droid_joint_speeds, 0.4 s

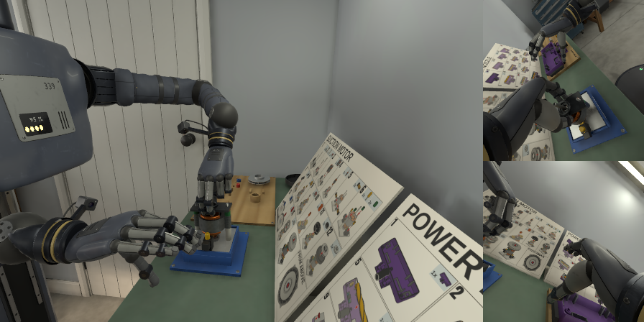R joints -30 12 -22 138 -50 -28 51, 414 -124 126, 76 11 -64, 65 -3 76, 96, tips 15 -12 123, 21 106 124, 4 106 125, -13 107 122, -28 104 102. L joints 86 48 -99 114 101 -46 -32, 425 76 118, 0 0 -100, 1 100 0, 35, tips 14 -21 124, 23 -71 125, 6 -72 125, -10 -43 56, -22 -42 51. Torso joints 751. Base. Camera 561 -421 372, -12 95 -28, 99 12 -1

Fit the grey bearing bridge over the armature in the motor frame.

[0.00, 0.00, 0.00, 0.00, 0.00, 0.00, 0.00, 0.00, 0.000, 0.000, 0.000, 0.000, 0.000, 0.000, 0.000, 0.000, 0.000, 0.000, 0.000, 0.000, 0.000, 0.000, 0.000, -0.02, 0.00, -0.01, -0.01, -0.02, 0.02, 0.00, 0.79, 0.000, 0.030, 0.009, 0.002, -0.013, 0.003, 0.001, -0.013, 0.004, 0.000, 0.000, 0.000, 0.000, 0.000, 0.000, 0.000, 0.000, 0.000, 0.000]
